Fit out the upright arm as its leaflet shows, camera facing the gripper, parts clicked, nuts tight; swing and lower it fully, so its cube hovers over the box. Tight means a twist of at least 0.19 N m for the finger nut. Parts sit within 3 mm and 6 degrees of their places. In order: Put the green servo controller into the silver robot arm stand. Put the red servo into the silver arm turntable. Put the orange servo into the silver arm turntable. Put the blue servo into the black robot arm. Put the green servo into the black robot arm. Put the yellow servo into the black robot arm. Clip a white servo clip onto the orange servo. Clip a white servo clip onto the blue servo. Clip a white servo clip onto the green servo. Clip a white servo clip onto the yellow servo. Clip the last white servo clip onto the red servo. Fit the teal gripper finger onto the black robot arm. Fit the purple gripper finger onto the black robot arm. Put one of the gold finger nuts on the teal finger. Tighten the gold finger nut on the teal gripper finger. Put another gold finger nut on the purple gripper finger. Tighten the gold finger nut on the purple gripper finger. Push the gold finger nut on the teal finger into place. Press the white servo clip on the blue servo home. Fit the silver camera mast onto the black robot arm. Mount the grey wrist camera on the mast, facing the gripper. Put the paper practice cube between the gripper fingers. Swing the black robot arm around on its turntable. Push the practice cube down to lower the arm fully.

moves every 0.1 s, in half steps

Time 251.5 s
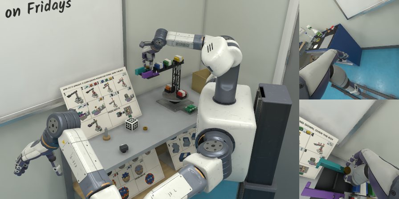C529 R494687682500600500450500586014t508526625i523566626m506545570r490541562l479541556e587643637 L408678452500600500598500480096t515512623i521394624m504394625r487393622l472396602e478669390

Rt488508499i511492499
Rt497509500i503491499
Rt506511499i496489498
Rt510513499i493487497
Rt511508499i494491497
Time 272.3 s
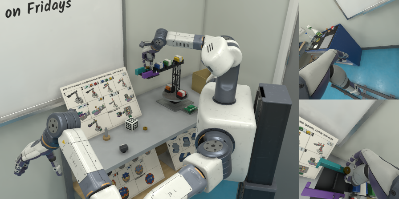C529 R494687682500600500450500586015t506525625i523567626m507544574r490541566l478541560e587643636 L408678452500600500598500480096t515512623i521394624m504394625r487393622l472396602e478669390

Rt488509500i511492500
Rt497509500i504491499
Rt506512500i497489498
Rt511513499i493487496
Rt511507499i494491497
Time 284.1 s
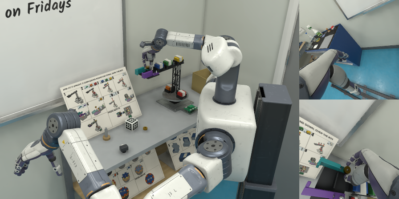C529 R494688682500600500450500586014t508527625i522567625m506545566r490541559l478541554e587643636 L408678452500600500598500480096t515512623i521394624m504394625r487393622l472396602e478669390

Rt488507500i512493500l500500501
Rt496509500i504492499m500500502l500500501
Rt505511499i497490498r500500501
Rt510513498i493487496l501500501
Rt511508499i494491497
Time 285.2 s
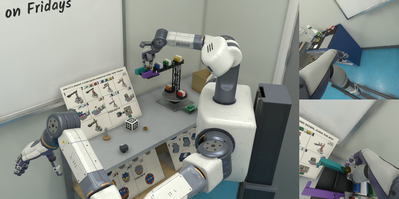C529 R494688682500600500449500586004t504534624i522561625m506545569r490541562l479541556e587643636 L408678452500600500598500480096t515512623i521394624m504394625r487393622l472396602e478669390

Rt514511497i495490497
Rt514512497
Rt511498500i496502500
Rt509495500i498504500
Rt507494500i499506500
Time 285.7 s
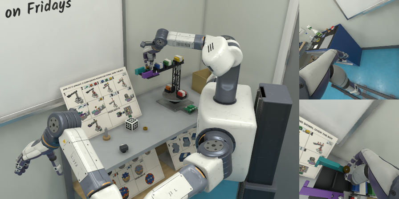C529 R495688682500600500450500586011t513529624i515565625m506545569r490541562l478541557e587643636 L409678453500600500598500480096t515512623i521394624m504394625r487393622l472396602e478669391

Rt501497500i501504500
Rt492500500i508501500
Rt486504500i513496500
Rt485507500i514493500
Rt491508500i508492499
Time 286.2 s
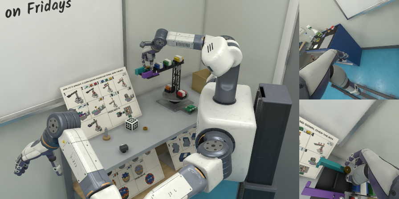C529 R494688682500600500450500586010t503530624i527565625m506545569r490541562l478541557e587643636 L408678452500600500598500480096t515512623i521394624m504394625r487393622l472396602e478669390

Rt500510500i500491499
Rt508512499i494488497
Rt510512499i493488497
Rt511508499i495491497
Ri495492497
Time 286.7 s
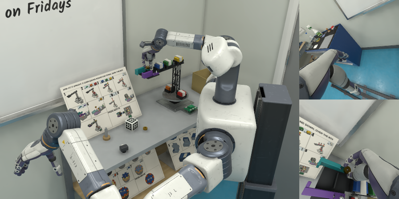C529 R494688682500600500450500586001t503536625i527559625m506545569r490541562l478541557e587643636 L408678452500600500598500480096t515512623i521394624m504394625r487393622l472396602e478669390

Rt511508498
Rt512508498i494492496
Rt513509497
Rt513509497i494491496
Rt513510497i495490496
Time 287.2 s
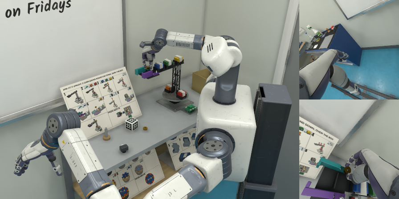C529 R494688682500600500449500586005t505533624i521562625m506545569r490541562l478541557e587643636 L408678452500600500598500480096t515512623i521394624m504394625r487393622l472396602e478669390

Rt513511497
Ri497489496
Rt509508498i498492497
Rt508500500i498500499
Rt505494500i500506500
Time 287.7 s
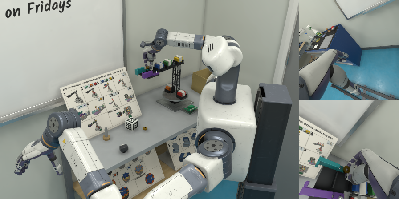C529 R495688682500600500450500586008t510531624i516564625m506545569r490541562l478541557e587643636 L409678453500600500598500480096t515512623i521394624m504394625r487393622l472396602e478669391

hold
Rt504496500
Ri499502500
hold
Ri500499500
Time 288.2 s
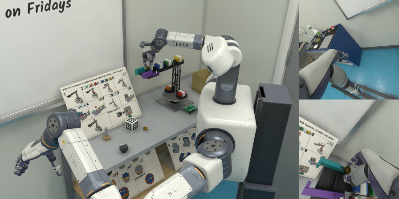C529 R494688682500600500450500586016t514526624i516569625m506545569r490541562l478541557e587643636 L408678452500600500598500480096t515512623i521394624m504394625r487393622l472396602e478669390

Ri500499500m500500502r500500501
Ri499499500r500499503l500499503
Rm500500502
Rt500495500i499504500m500500502r500499503l501499502
Rt501495500m500500502
Rm500500502r500500501
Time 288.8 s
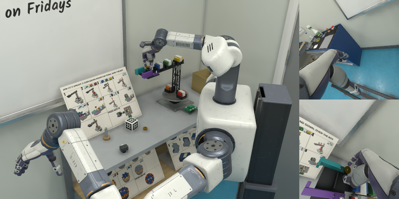C529 R494688682500600500450500586021t515522624i515572625m506545572r490540566l479539559e587643636 L408678452500600500598500480096t515512623i521394624m504394625r487393622l472396602e478669391

hold
Rm500499501
Rm500499501
R502490496
R508472490m500500501
R518458473
R535458448
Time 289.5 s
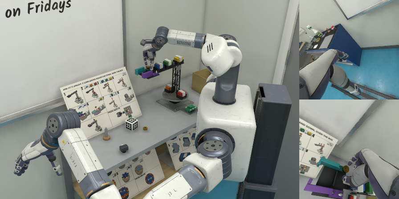C529 R496683679500600500450500586022t515521624i515572625m506544574r490540566l479539559e589641635 L408678452500600500598500480096t515512623i521394624m504394625r487393622l472396602e478669390

R550466424
R560478410500502500500
R560496405
R550518402499504498500
R530544408499506498500
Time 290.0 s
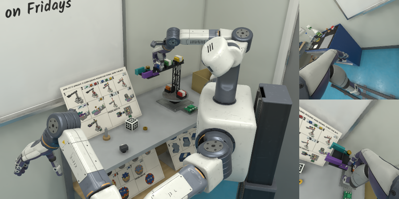C529 R509680658499600501451499587022t515521624i515572625m506544574r490540566l479539559e604629624 L408678452500600500598500480096t515512623i521394624m504394625r487393622l472396602e478669390

R508572422499506498500
R488592438499506498500
R475602452
R468606459497504499500
R463604462
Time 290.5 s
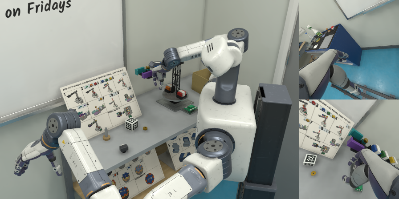C529 R506701643500600500455500589022t515521624i515572625m506544574r490540566l479539559e599633628 L408678452500600500598500480096t515512623i521394624m504394625r487393622l472396602e478669391

R461604466500502500500
R458602470
R457604471
R460606472500502500500
R463608474
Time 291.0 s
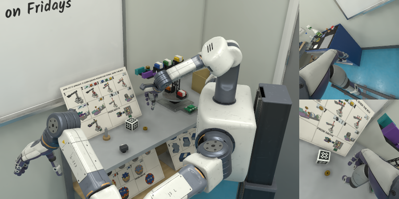C529 R496727635501600500456500590022t515521624i515572625m506544574r490540566l479539559e583654639 L408678452500600500598500480096t515512623i521394624m504394625r487393622l472396602e478669391

R468606478
R475600483
R484584491
R494558494
R499530498
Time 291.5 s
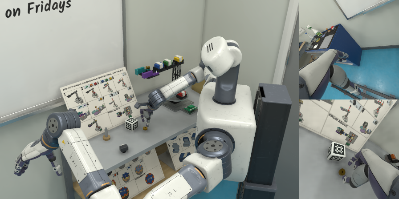C529 R491750632501600500457500590022t515521624i515572625m506544574r490540566l479539559e574673641 L408678452500600500598500480096t515512623i521394624m504394625r487393622l472396602e478669391

R500508500501500502500
hold
hold
R499522498t500502500i500498500
R499542496500502500500t500504500i501497500m500500499
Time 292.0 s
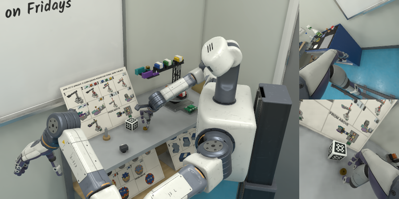C529 R491752632500600501457500590022t515521624i515572625m506544574r490540566l479539559e574674641 L408678452500600500598500480096t515512623i521394624m504394625r487393622l472396602e478669390

R499538496t500502500i500498500m500499500
Rt500503500i500497500m500500499
R500502500t500499500i500501500m500500501
Rt500503500i500497500m500501500
Rt500499500i500501500m500500501
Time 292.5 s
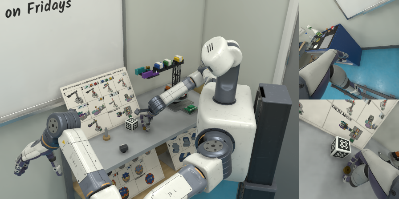C529 R491757631500600500457500590017t515525624i515569625m506544574r490540566l479539559e572678640 L408678452500600500598500480096t515512623i521394624m504394625r487393622l472396602e478669390

Rt500503500i500496500
Rt500503500i500496500
hold
Rt500503500i500496500
Rt499503500i500496500
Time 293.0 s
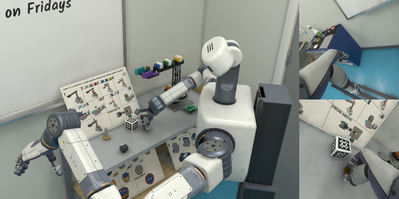C529 R491757631500600500457500590011t516528624i515565625m506543575r490540566l479539559e572678640 L408678452500600500598500480096t515512623i521394624m504394625r487393622l472396602e478669390

Rt499503500i500496500
Rt499500500i500499500
Rt501504499i501495499m500500499r500500499
Rt501508498i501491497m500500497r500500497l500500497
Rt501511497i501489496
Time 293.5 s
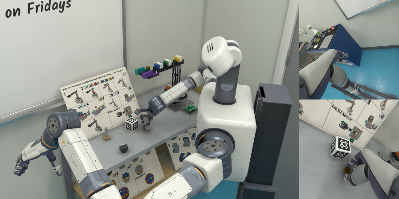C529 R491757631500600500457500590009t515529624i516563625m506543573r490540564l479540558e572678640 L408678452500600500598500480096t515512623i521394624m504394625r487393622l472396602e478669390

Ri501490497m500500497r500500497
Rt501512497m500500497r500500497l501500498
Rm500500497l501501498
Ri502490497m500500497r500500497l501501498
R500492500i502489497m500500497r500500497l500500498
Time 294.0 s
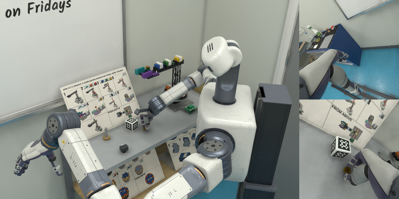C529 R491757631500600500457500590009t515530624i516563625m507544568r490540560l479540555e572678640 L408678452500600500598500480096t515512623i521394624m504394625r487393622l472396602e478669390

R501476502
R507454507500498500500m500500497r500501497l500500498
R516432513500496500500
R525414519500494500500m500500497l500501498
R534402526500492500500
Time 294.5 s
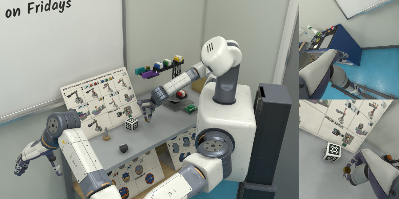C529 R494742634500600500455500589009t515530624i516563625m507544564r490541557l479541552e577666641 L408678452500600500598500480096t515512623i521394624m504394625r487393622l472396602e478669390

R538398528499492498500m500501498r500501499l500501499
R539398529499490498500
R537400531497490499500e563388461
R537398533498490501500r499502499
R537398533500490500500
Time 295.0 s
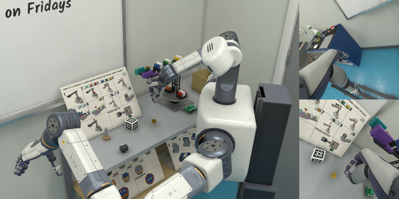C529 R504717642500600500448500585000t516540621i517553622m507545563r490542556l478541551e591637633 L408678452500600500598500480096t515512623i521394624m504394625r487393622l472396602e478669390

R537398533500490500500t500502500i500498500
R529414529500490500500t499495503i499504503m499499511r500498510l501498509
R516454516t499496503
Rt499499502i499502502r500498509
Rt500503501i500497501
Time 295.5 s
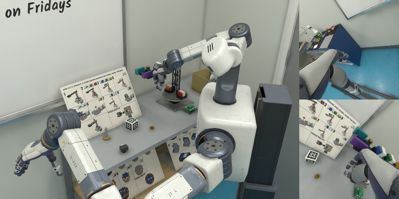C529 R508703646500600500443500582000t515537624i516557626m506543574r490540566l479539560e601624623 L408678452500600500598500480096t515512623i521394624m504394625r487393622l472396602e478669390

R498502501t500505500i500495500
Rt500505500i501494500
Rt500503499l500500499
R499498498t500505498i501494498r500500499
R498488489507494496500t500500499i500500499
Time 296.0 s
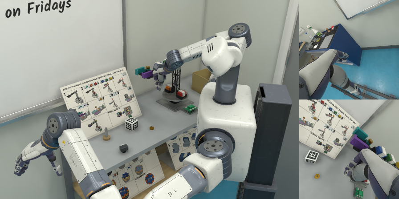C529 R508703646500600500443500582000t515539625i517550625m506544574r490540566l479539559e601624623 L408678452500600500598500480096t515512623i521394624m504394625r487393622l472396602e478669390

R494476477513488491500t500491500i499512501
R492476467520482487500t500484500i498522502r500500501
R491488461525480483500t500484500i498520500
R490508459527478482500i499513499
R489522462527478482500
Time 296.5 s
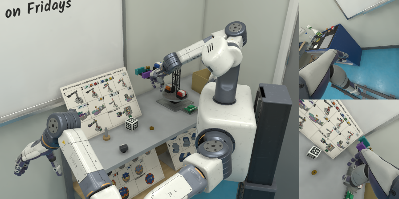C529 R507700638511597521430493571020t515523624i515571626m506544574r490540566l479539559e596623625 L408678452500600500598500480096t515512623i521394624m504394625r487393622l472396602e478669390

R487544470527478482500
R486564476527478482500
R485584481527478482500
R486594486526480481500
R485598488527480480500
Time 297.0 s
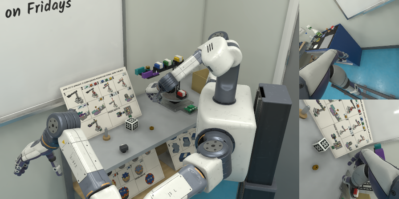C529 R504718634520587545417491555022t515521624i515572626m506544574r490540566l479539559e581638637 L408678452500600500598500480096t515512623i521394624m504394625r487393622l472396602e478669390

R486598490527480480500
R488598493527482480500
R488598493527482480500
R488596493527482480500
R487592492527482480500
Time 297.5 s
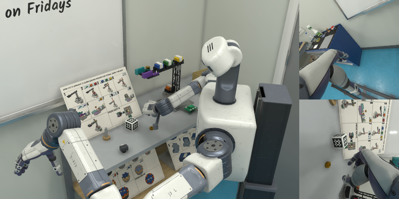C529 R501741633526570566408496540022t515521624i515572626m506544574r490540566l479539559e577684638 L408678453500600500598500480096t515512623i521394624m504394625r487393622l472396602e478669391

R489582491522484483500
R492568491516488487500
R495540496
hold
hold
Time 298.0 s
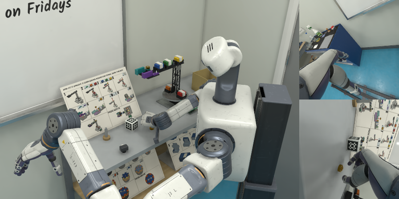C529 R499752632527562574406500534022t515521624i515572626m506544574r490540566l479539559e576699633 L408678452500600500598500480096t515512623i521394624m504394625r487393622l472396602e478669390

R500500500
hold
R500502500
R501506502
R500512500
R500514500
R500514500
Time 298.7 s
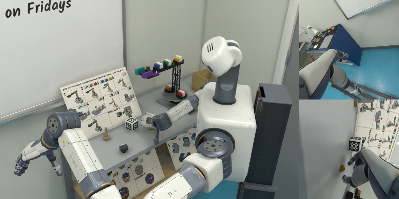C529 R499754632526562574406500534022t515521624i515572626m506544574r490540566l479539559e576700632 L408678452500600500598500480096t515512623i521394624m504394625r487393622l472396602e478669390

R501512502
R500510500
R500510500
R500510500
R500508500
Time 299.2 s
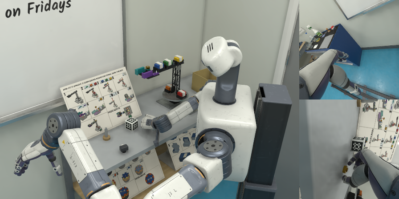C529 R499757632526562574406500534022t515521624i515572626m506544574r490540566l479539559e576702632 L408678452500600500598500480096t515512623i521394624m504394625r487393622l472396602e478669390

R500506500
R500506500
hold
R500500500
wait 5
Rt500502500i500498500
Rt500506500i500494500
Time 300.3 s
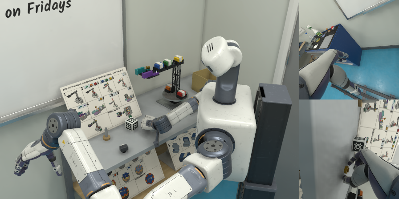C529 R499758632526562574406500534021t515522624i515572626m506544574r490540566l479539559e576702632 L408678452500600500598500480096t515512623i521394624m504394625r487393622l472396602e478669390

hold
Rt500505500i500494500
Rt500504500i500494500
Rt500504500i500493500
Rt500504500i500493500
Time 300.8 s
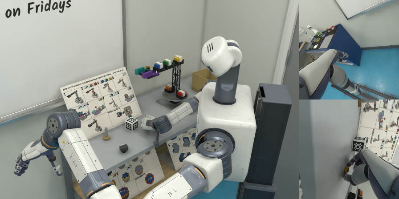C529 R499758632526562574406500534011t515529625i515565626m506544574r490540566l479539559e576702632 L408678452500600500598500480096t515512623i521394624m504394625r487393622l472396602e478669390

Rt500502500i500496499
Rt501506498i501492497m500500499r500500498l500500499
R500496500498500501500t501509497i501491496m500500497r500500497l500500497
R500486500497500502500t501506498i501495498
R501480502489500505500m500500497r500500497
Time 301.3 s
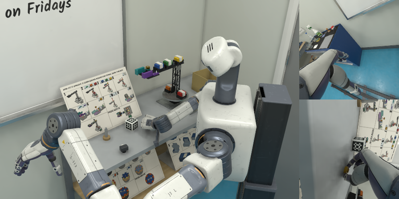C529 R499757632526563573406500534010t515529624i515563625m506544572r490540564l478540557e576701632 L408678452500600500598500480096t515512623i521394624m504394625r487393622l472396602e478669390

R502482503480500506500m500500497r500500497l501501498
R501488504472500509500m500500497
R501490504467500512500
R501492504464500514500m500500498r500501498l500500499
R502492506463500513500
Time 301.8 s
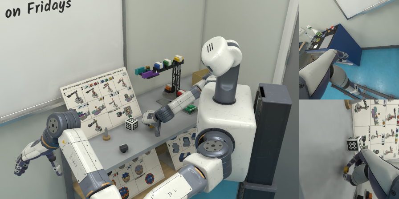C529 R499754632520580557406499534010t515529624i515563625m506544568r490540561l479540555e579685638 L408678452500600500598500480096t515512623i521394624m504394625r487393622l472396602e478669390

R502492506463500513500t500506499i500494499m500500498l500500499
R502492506461500514500t500508498i501493498r500501498l500501499
R502494506461500514500t500509498i501491498m500500497l500501498
R503498505463500513500t501510497i502490497r500501498
R503498505463500513500t501511497i501489497m500501498r500501498l500500498
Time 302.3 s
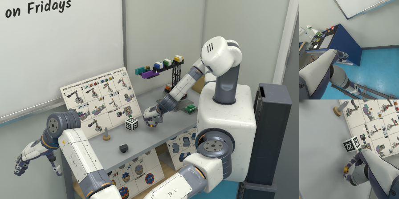C529 R500754633510595529406499534009t515529624i515563625m506544565r490542558l478541553e575654641 L408678452500600500598500480096t515512623i521394624m504394625r487393622l472396602e478669390

R503498508461500514500m500501498
R503498508461500514500
R503498508463500513500t501509498i502490497r500501499l500501499
R502498506463500513500t501508498i502491497
R502500506463498513500t501504499i501495499m500500501l501500500
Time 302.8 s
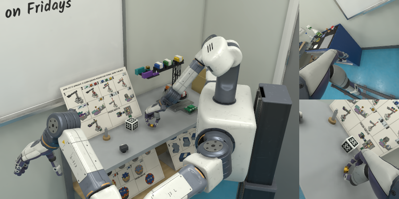C529 R500753633499600497406500534010t515529624i516563625m506545563r490543556l478542551e576643639 L408678452500600500598500480096t515512623i521394624m504394625r487393622l472396602e478669390

R503502508463498513500m500499502r500499502l501499502
R504504507463500513500t500505499m500499503
R503504508463500513500r500499502l500499502
R502504506463500513500
R502504506463500513500
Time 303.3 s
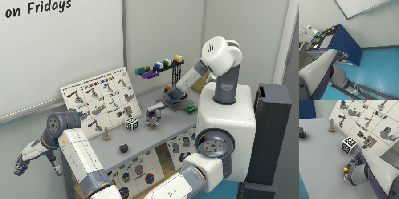C529 R500754634488593466406500533010t515529624i516564626m506544566r490542558l478541553e584649639 L408678452500600500598500480096t515512623i521394624m504394625r487393622l472396602e478669390

R502504503463500513500
R501504504467500512500
R501504504472500512500
R501502504481500508500
R501500502491500504500
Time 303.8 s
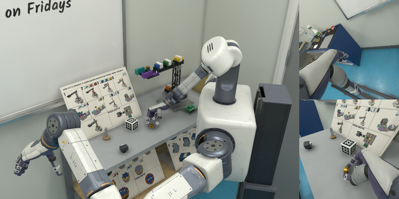C529 R500754634480580443406500533010t515529624i516564626m506544566r490542558l478540553e584656639 L408678452500600500598500480096t515512623i521394624m504394625r487393622l472396602e478669390

hold
hold
hold
R500504500
R500508500
R500510500
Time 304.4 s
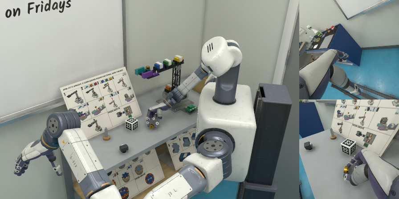C529 R500755634479579442406499533010t515529624i516564626m506544566r490542558l478540553e584657639 L408678452500600500598500480096t515512623i521394624m504394625r487393622l472396602e478669390

R500510500
R500510500
R500508500
R500506500
R500504500
